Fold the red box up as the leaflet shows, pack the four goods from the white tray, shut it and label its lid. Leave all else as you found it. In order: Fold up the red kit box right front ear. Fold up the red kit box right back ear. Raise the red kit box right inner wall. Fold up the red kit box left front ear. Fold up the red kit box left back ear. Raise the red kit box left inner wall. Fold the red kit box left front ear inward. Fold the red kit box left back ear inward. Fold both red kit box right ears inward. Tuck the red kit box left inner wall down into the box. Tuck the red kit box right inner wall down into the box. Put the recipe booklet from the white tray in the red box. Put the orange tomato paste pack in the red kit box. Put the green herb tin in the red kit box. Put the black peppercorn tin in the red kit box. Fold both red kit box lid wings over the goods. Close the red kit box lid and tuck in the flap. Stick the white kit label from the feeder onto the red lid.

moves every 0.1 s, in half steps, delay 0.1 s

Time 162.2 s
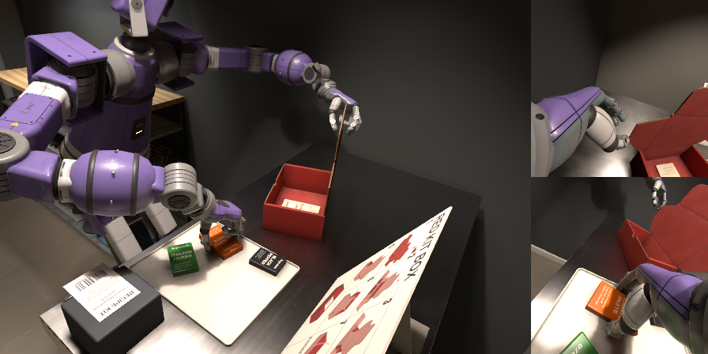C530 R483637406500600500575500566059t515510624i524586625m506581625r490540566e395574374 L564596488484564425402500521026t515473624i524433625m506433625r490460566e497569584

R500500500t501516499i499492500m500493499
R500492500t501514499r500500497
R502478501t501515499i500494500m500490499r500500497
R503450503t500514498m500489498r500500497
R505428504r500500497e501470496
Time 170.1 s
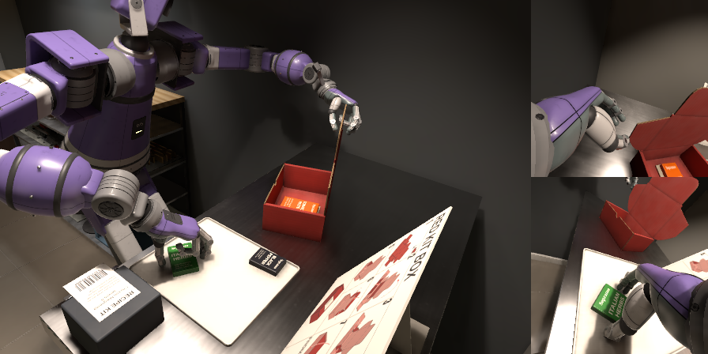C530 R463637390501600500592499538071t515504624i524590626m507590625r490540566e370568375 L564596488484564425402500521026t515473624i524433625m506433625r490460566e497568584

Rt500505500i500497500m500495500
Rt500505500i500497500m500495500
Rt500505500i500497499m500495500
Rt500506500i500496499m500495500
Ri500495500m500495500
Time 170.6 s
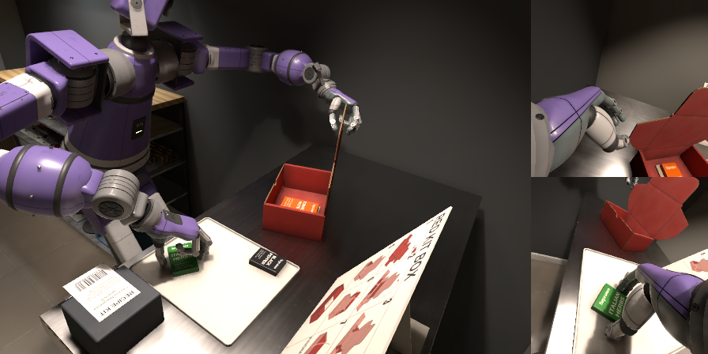C530 R463637390501600500592499538062t515507624i524584625m506583625r490540566e370568375 L564596488484564425402500521026t515473624i524433625m506433625r490460566e497568584

Rt500506500i500494500m500495500
Rt500506500m500495500
Ri500495500m500495500
Rt500506500i500495500m500495500
Rt500502500i500500501m499500500
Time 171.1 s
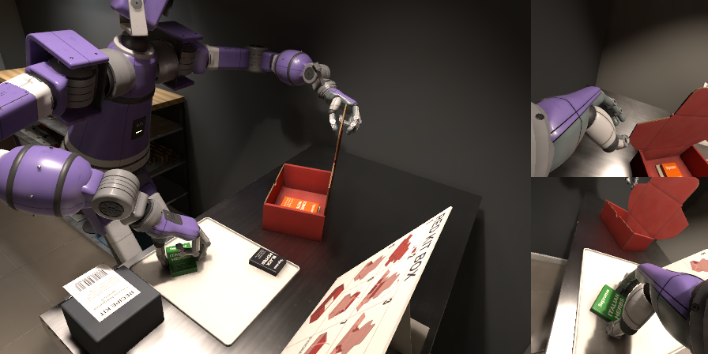C530 R463637390501600500592499538053t515510624i524577626m506577625r490540566e370568375 L564596488484564425402500521026t515473624i524433625m506433625r490460566e497568584

Rt500508500i500498500m500498500r500500499
Rt501514499i499496499m500496499r500500497
Rt501517499i499494499m500494499
R500502500r500500497
R500492500t501517498i500492499m500492498r500500497
R500480500
R504452501500498500500r500500497
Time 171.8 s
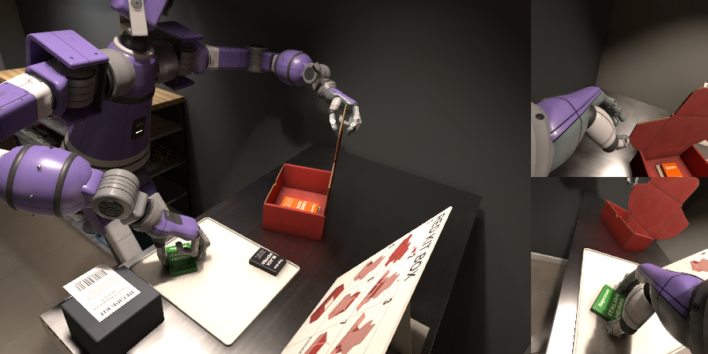C530 R462636390500600500592500538050t515512624i524577625m506577625r490540561e370567375 L565596488484564425402500521026t515473624i524433625m506433625r490460566e497568584

R506428506
R510416508500496500500i499492499r500501497
R510420508
R507448504
R504474501r500501499
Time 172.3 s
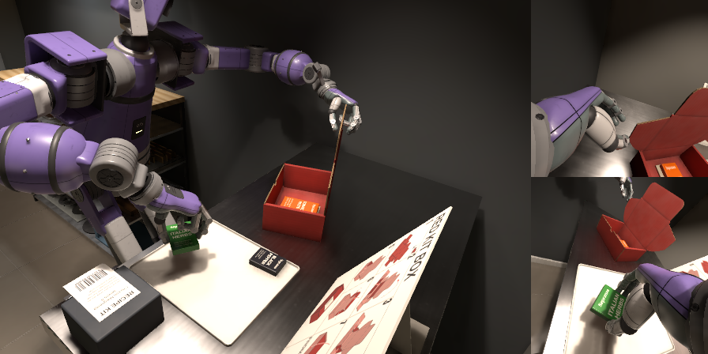C530 R464619392501600500592499540050t515512624i524577625m507577625r490541557e370564375 L565596488484564425402500521026t515473624i524433625m506433625r490460566e497568584

R502494501
hold
R500500500500498500500r500501499
hold
hold
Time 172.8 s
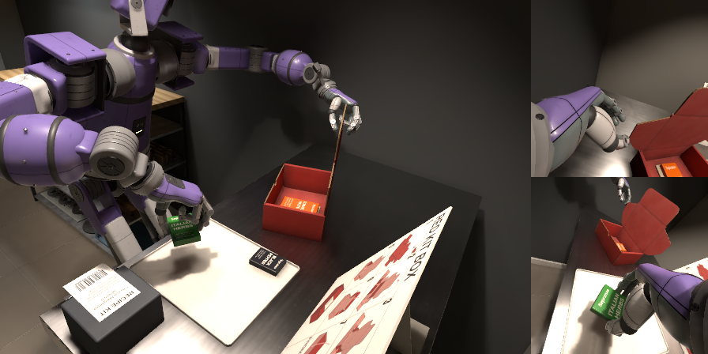C530 R465617392500600500591500541050t515512624i524577625m507577625r490543556e370564375 L565596488484564425402500521026t515473624i524433625m506433625r490460566e497568584

R537490527500488500500
R572480555500476500500
R596480572500468500500
R598486572500466500500
R595494571500466500500e625514503
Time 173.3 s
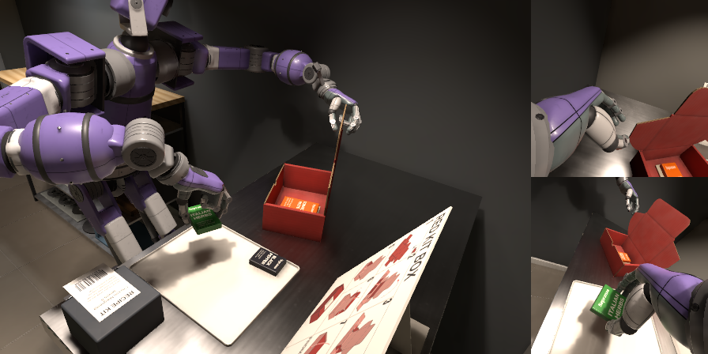C530 R479614403500600500583500555050t515512624i524577625m507577625r490543556e391569373 L565596488484564425402500521026t515473624i524433625m506433625r490460566e497568584

R596496572501466498500e628510515
R595498569499468497500e625510524
R598500572499468497500e625510535
R596500574500468500500
R596498572500468500500
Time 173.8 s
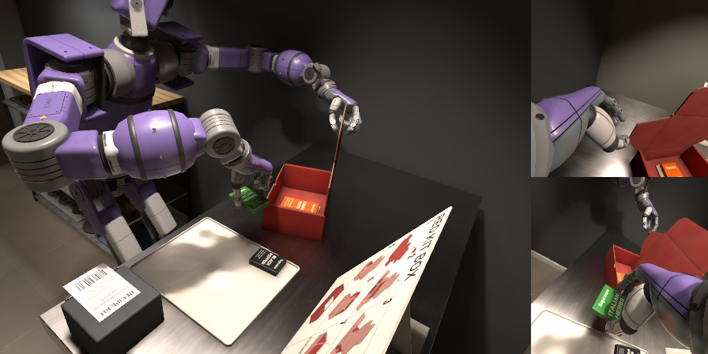C530 R503614421500600500563500577050t515512624i524577625m507577625r490543556e423571380 L565596488484564425402500521026t515473624i524433625m506433625r490460566e497568584

R595500571501466498500
R595502571499466497500
R593510569499468497500
R584528564498472499500e598498606
R556564542500482500500e561516583
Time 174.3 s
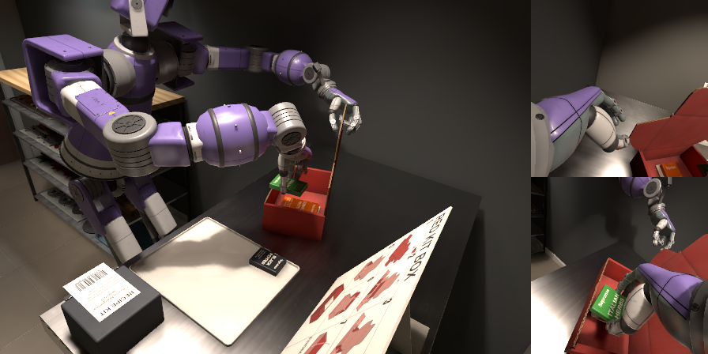C530 R527615439500600501538499592050t515512624i524577625m507577625r490543556e452572403 L565596488484564425402500521026t515473624i524433625m506433625r490460566e497568584

R527590520499492497500e528534549
R506584502
R501550498t501512499i499494499m499494499
R501520498t500504500i500498500m500498500
R500508500500500500500t500499500i500501500m500501500
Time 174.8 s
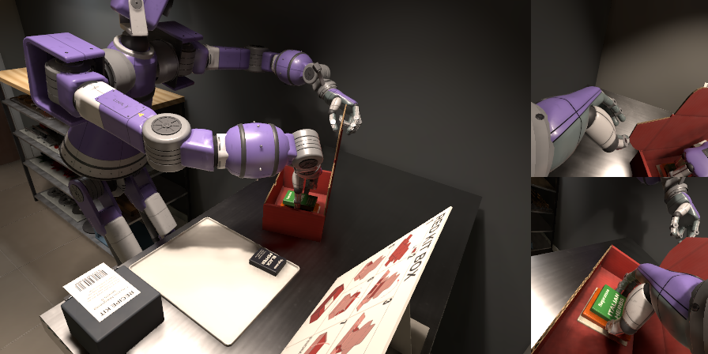C530 R533631443501600501533499595050t515512624i524577625m506577625r490543556e455578410 L564596488484564425402500521026t515473624i524433625m506433625r490460566e497568584

Rt500499500i500501500m500501500
Rt500499500i500502500m500502500
Rt500498500i500502500m500502500
Rt500495500i500507500m500507500r500499502
Rt500494500i500508500m500508500r500499505
Rt500498500r500497506
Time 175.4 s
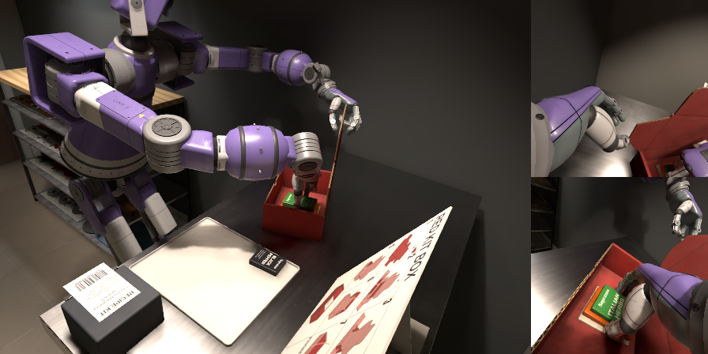C530 R533631443500600501532499595062t515507624i524583625m507583625r490542557e455579410 L565596488484564425402500521026t515473624i524433625m506433625r490460566e497568584

Rm500503500r500498506
Rr500499505
hold
Rr500500502
hold
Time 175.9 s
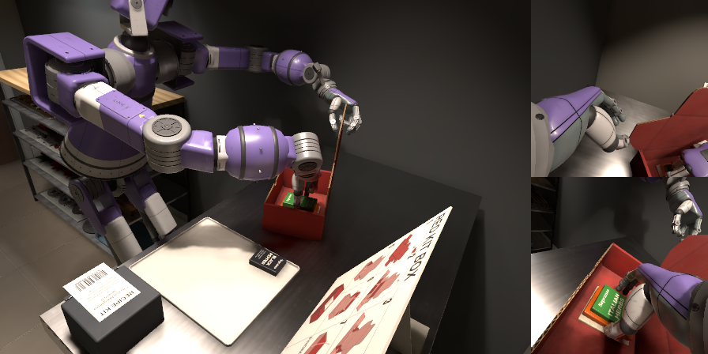C530 R533631443500600501533499595067t515506624i524587625m507587625r490540565e455579410 L565596488484564425402500521026t515473624i524433625m506433625r490460566e497568584

hold
R501452498500504500500
R499410497500510500500t500499500i500502500m500502500
R494400485500520500500
R487432475499528502500t500498500i500503500m500503500e469464452
R485464463500536500500t500498500
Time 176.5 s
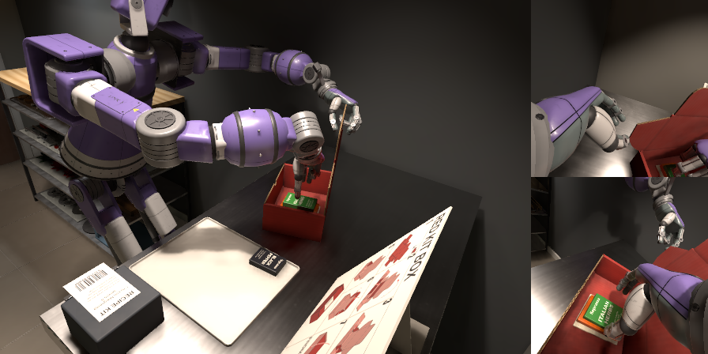C530 R532616441501600500542500591069t515505624i524589625m507589625r490540566e452571403 L564596488484564425402500521026t515473624i524433625m506433625r490460566e497568584

R482486458502540501500t500497500i500502500m500502500
R481500456502540501500i500502500m500502500
R481500456500540500500t500497500i500502500m500502500
R481500456500540500500i500502500m500502500
R481500456500540500500t500497500i500503500m500503500
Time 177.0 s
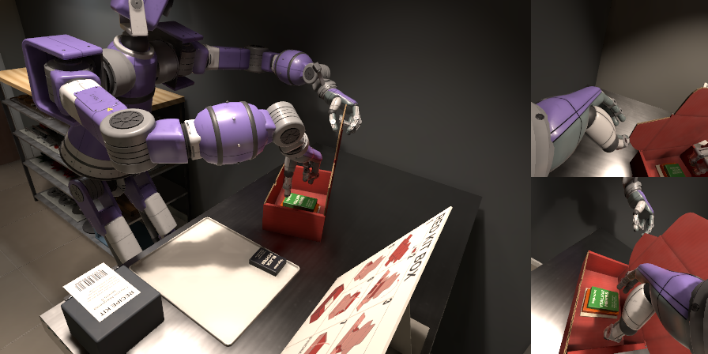C530 R527613431501600500570500571076t515501624i524592625m507592625r490540566e440570391 L565596488484564425402500521026t515473624i524433625m506433625r490460566e497568584

R479500455500540500500
R480500458502540501500t500497500i500503500m500503500e459486470
R481502456502540501500
R481504456500540500500t500498500i500502500m500502500
R481508456500540500500
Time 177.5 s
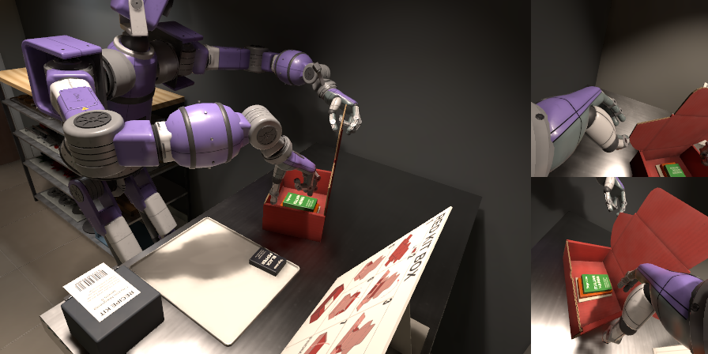C530 R522614419500600501591499542084t515497624i524596625m507596625r490540566e430567383 L565596488484564425402500521026t515473624i524433625m506433625r490460566e497568584

R481508456500540500500t500499500i500501500m500502500
R483512456500540500500t500499500
R482516458499540502500
R482518458499540502500i499501500
R480520458500540500500
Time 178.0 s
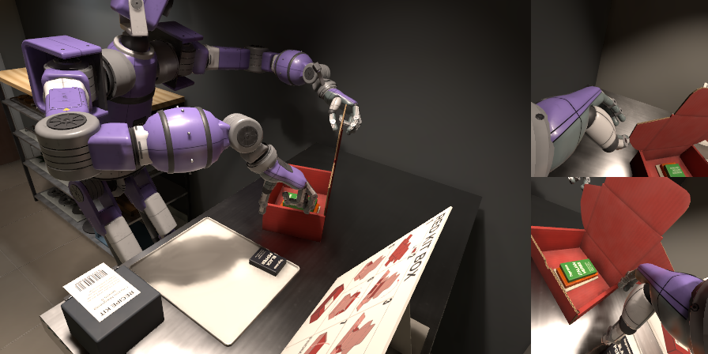C530 R518616408500600500600500508087t515496624i524598625m507598625r490540566e422567379 L565596488484564425402500521026t515473624i524433625m506433625r490460566e497568584

R482524458500540500500e480500491
R482526458500540500500
R482526458500542500500
R480528458500542500500
R482528458500540500500
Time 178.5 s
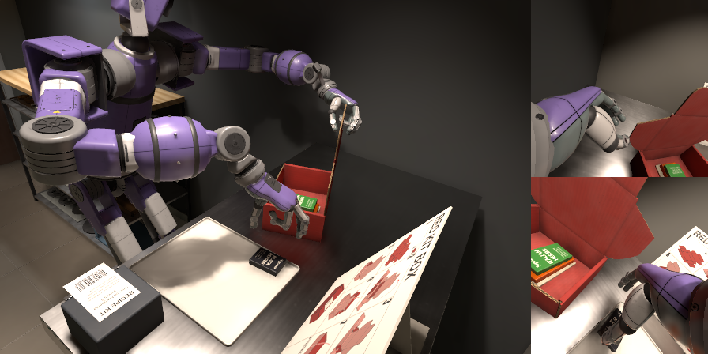C530 R513623397501600501596500472088t515496624i523599625m507598625r490540566e418569378 L565596488484564425402500521026t515473624i524433625m506433625r490460566e497568584

R483526463499536502500
R489518475499524502500
hold
hold
hold
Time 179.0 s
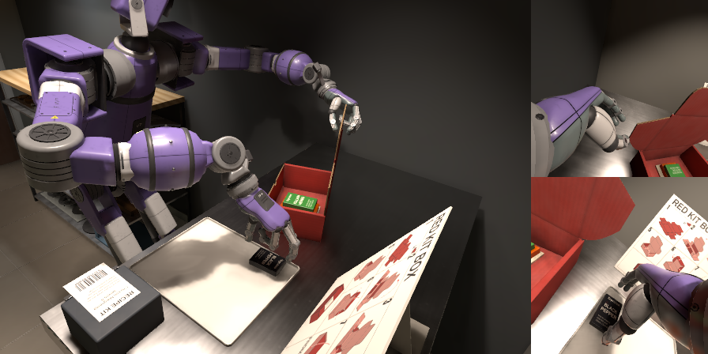C530 R510627391500600501588500452088t515496624i523599625m507598625r490540566e417571377 L565596488484564425402500521026t515473624i524433625m506433625r490460566e497568584

R497534497500506500500
R494564494500510500500
R493564496500508500500
R499530497
R500510500
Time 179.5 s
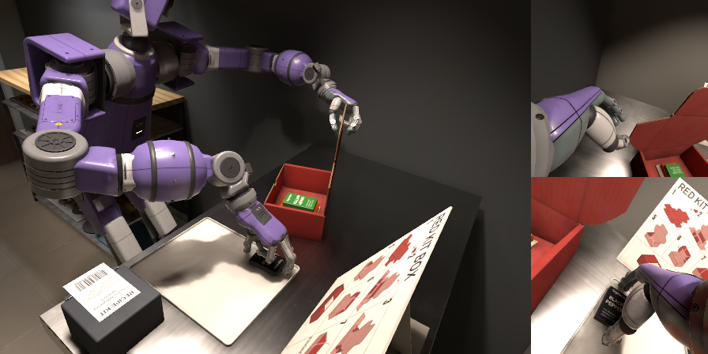C530 R509637390500600500585500448088t515496624i523599625m507598625r490540566e417576378 L565596488484564425402500521026t515473624i524433625m506433625r490460566e497568584

hold
hold
Rt500503500i500497500m500497500
Rt500505500i500495500m500495500
Rt500505500
Rt500505500i501496500m500495500
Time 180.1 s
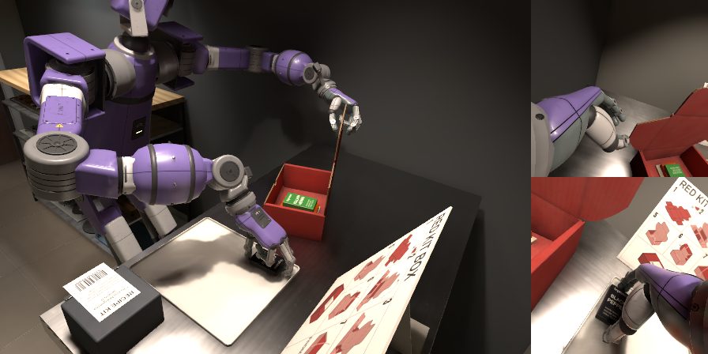C530 R509637390501600500585499448079t515500624i523594625m507595625r490540566e417576378 L565596488484564425402500521026t515473624i524433625m506433625r490460566e497568584

Rt500505500i501496500m500495500
Rt500505500i500495500m500495500
Rt500505500i500495500m500495500
Rt500504500i500495500m500495500
R500502500t500501500i499500500m500495500
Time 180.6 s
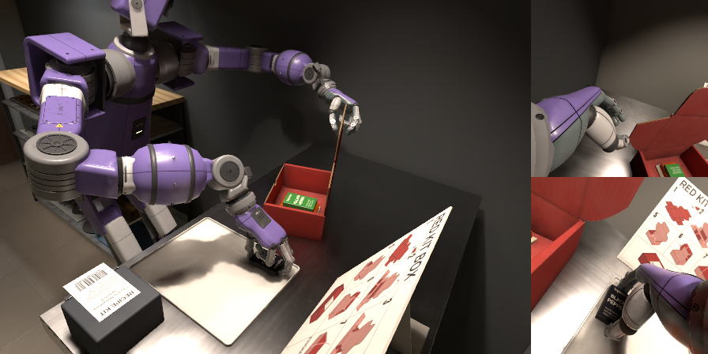C530 R509637390501600500585500448068t515505624i524588625m507589625r490540566e417576378 L564596488484564425402500521026t515473624i524433625m506433625r490460566e497568584

Rt500499500i500501500m500495500
Rt500501500i500499500m500500501
Rt500507500i500496500m500498500
Rt500513500i500494500m500495500r500500497
Rt501516499i499493500m500493499
R500500500i499492500r500500497
R500492500t501515499i499491500m500491499r500500497
R500478500e501482498
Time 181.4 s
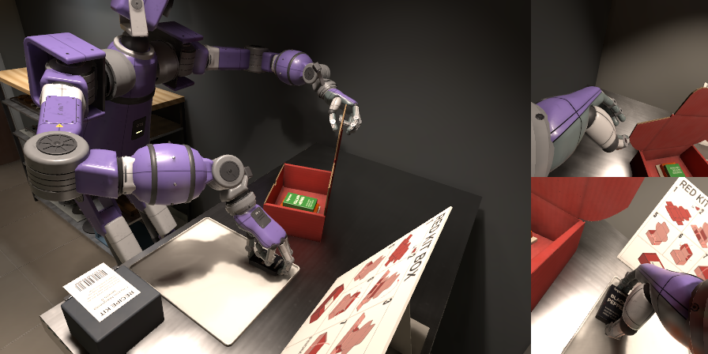C530 R509637390500600500585500448065t515507624i523588625m507588625r490540562e417576378 L565596488484564425402500521026t515473624i524433625m506433625r490460566e497568584

R501450503500498500500r500500497
R503428505500496500500
R504418508500494500500r500501497
R504422506500494500500
R501448503500494500500
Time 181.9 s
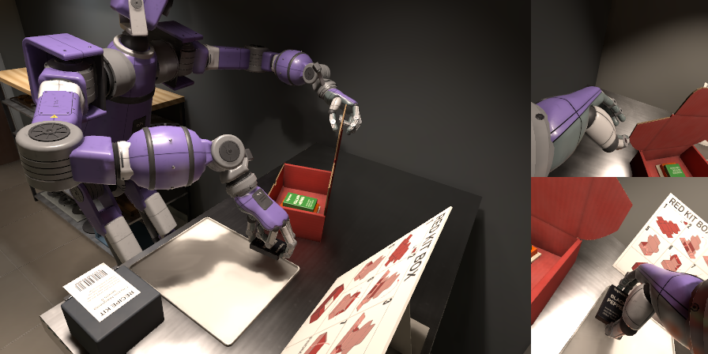C530 R510622391501600500587500451065t515507624i523587625m507587625r490541558e417568377 L565596488484564425402500521026t515473624i524433625m506433625r490460566e497568584

R499474502i500492500r500501499
R500492500
hold
Rr500501499
hold
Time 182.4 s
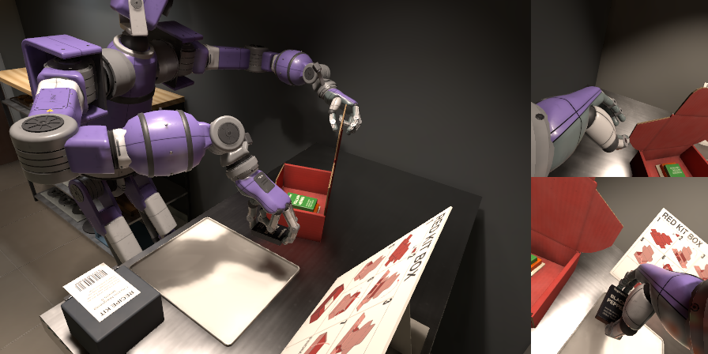C530 R510617391501600500588500452065t515507624i524587625m507587625r490542556e416567377 L565596488484564425402500521026t515473624i524433625m506433625r490460566e497568584

R501500503500498500500
R507494517500484500500
R515490530500470500500
R518486540500462500500e511488504
R518488540500460500500
R518490540500460500500
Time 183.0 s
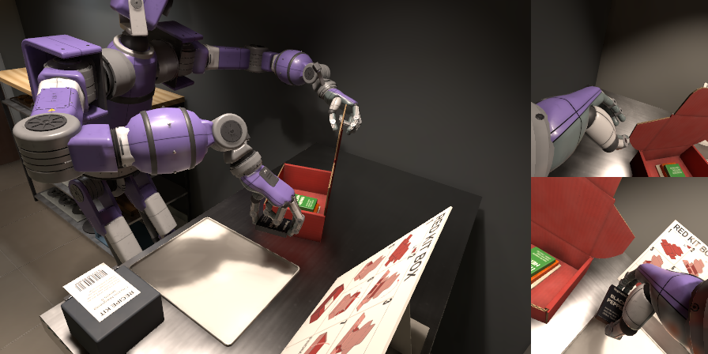C530 R513615398500600500596500471065t515507624i524587625m507587625r490543556e418566378 L565596488484564425402500521026t515473624i524433625m506433625r490460566e497568584

R518494540500460500500
R518494540500460500500
R518496540500460500500
R518498540500460500500
R519498538500462500500
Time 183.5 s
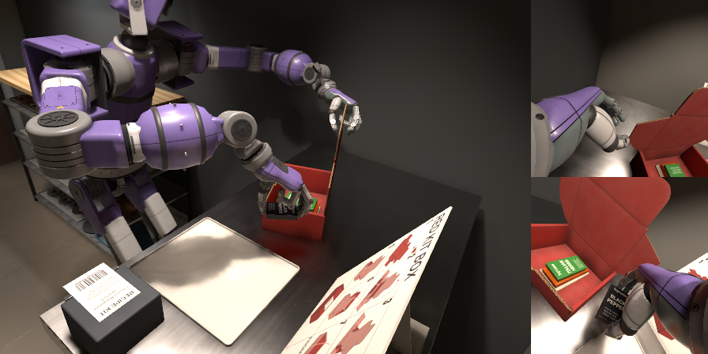C530 R517614408500600500600500507065t515507624i524587625m507587625r490543556e423566380 L565596488484564425402500521026t515473624i524433625m506433625r490460566e497568584

R518498540502462501500
R518500540503462499500
R518500540501460498500
R518500540500460500500e534504519
R519498538500460500500e535500520
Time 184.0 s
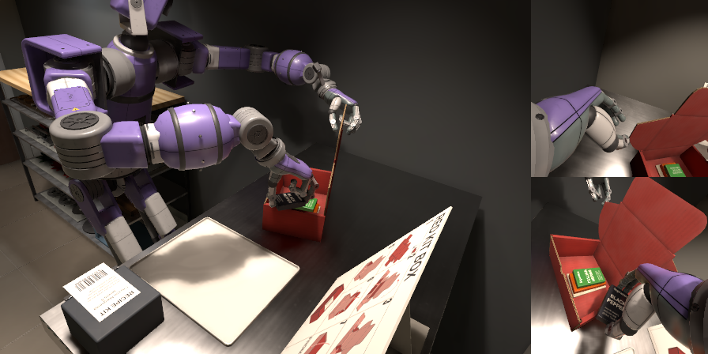C530 R522613418500600500592499540065t515507624i524587625m507587625r490543556e431568384 L565596488484564425402500521026t515473624i524433625m506433625r490460566e497568584

R518498540500460500500
R518500540500460500500
R518500540500462500500
R517502539500462500500
R517500539501462498500
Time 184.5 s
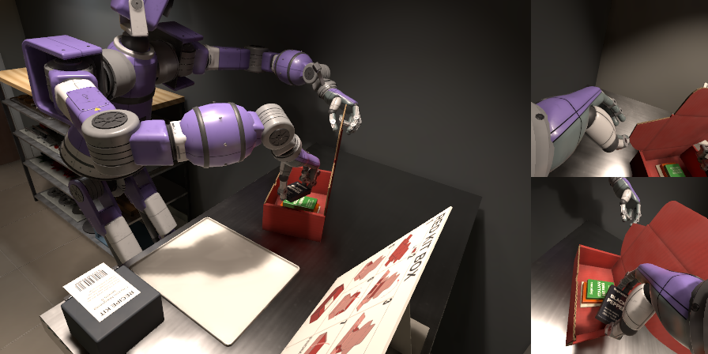C530 R527613428500600501572500569065t515507624i524587625m507587625r490543556e441570392 L565596488484564425402500521026t515473624i524433625m506433625r490460566e497568584

R519500538501462498500
R519502538498460499500
R518508540498460499500
R518518540500462500500
R513548530500472500500
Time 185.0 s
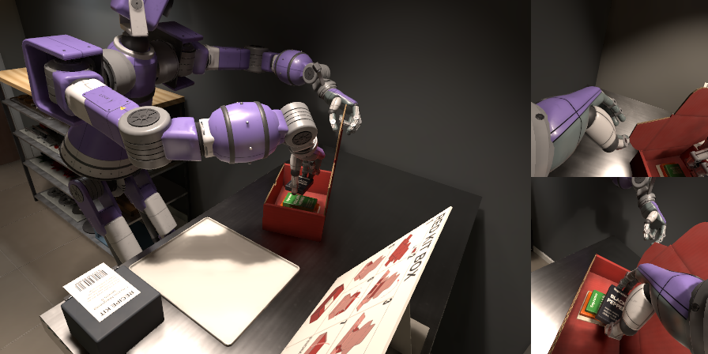C530 R532614438501600501544499590065t515507624i524587625m507587625r490543556e453571404 L565596488484564425402500521026t515473624i524433625m506433625r490460566e497568584

R509572518498482499500
R504566508498492499500e511524523
R503544503500496500500t501512500i499494500m499494500
R500518500t500504500i500498500m500498500
Rt500499500i500501500m500501500
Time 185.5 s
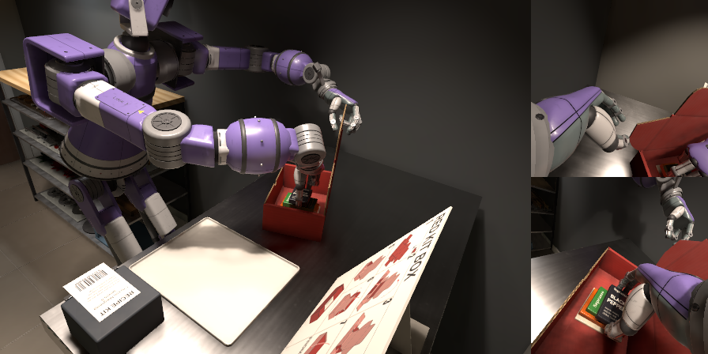C530 R533628442500600501532499595066t515507624i524587625m506587625r490543556e456576410 L565596488484564425402500521026t515473624i524433625m506433625r490460566e497568584

Rt500499500i500501500
Rt500499500i500502500m500502500
Rt500498500i500503500m500502500
Rt500494500i500506500m500505500r500499502
Rt500493500m500506500r500499505
